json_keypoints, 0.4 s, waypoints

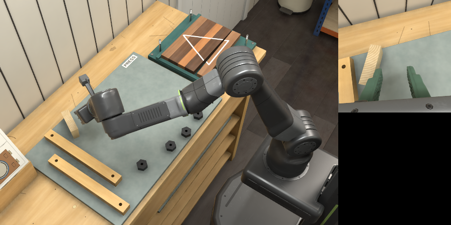R 646 363 104, 62 -13 -78, -20 -98 1, 40. Base. Camera -26 854 1175, 34 -48 -81, -82 -58 0
{"arm": {"points": [571.7, 378.7, 197.5, 651.6, 392.7, 104.1, 639.8, 333.7, 104.6]}, "base": [0.0, 0.0, 0.000]}

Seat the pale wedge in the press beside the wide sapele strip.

{"arm": {"points": [601.1, 451.2, 194.2, 682.8, 445.3, 101.4, 656.8, 391.0, 101.5]}, "base": [0.0, -0.1, 0.000]}
